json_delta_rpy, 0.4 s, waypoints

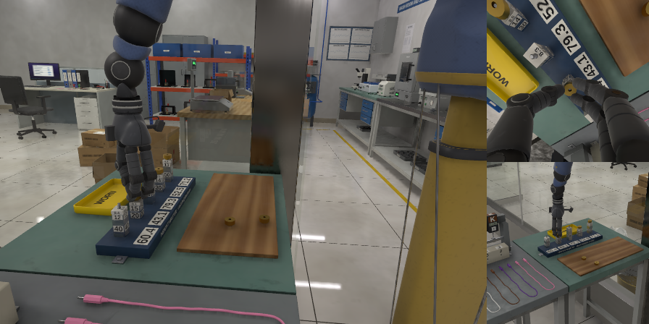R -34 -1003 94, 1 -1 -100, 80 60 0, 11, tips 0 -17 176, 15 17 178, -15 16 178. Base. Camera 629 -837 373, -94 12 -31, 12 99 3

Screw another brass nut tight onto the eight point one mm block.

{"arm": {"position": {"x": -3.3, "y": 3.0, "z": 0.3}, "rotation": {"roll": 0.4, "pitch": 0.0, "yaw": -49.2}, "grip": 0.00, "thumb": {"thumb_x": 0.0, "thumb_y": 13.0, "thumb_z": -5.3}, "index": {"index_x": 0.0, "index_y": -9.9, "index_z": -3.7}, "middle": {"middle_x": 0.0, "middle_y": -9.4, "middle_z": -3.5}}, "base": {"forward": -0.1, "left": 0.0, "turn_left": 0.0}}
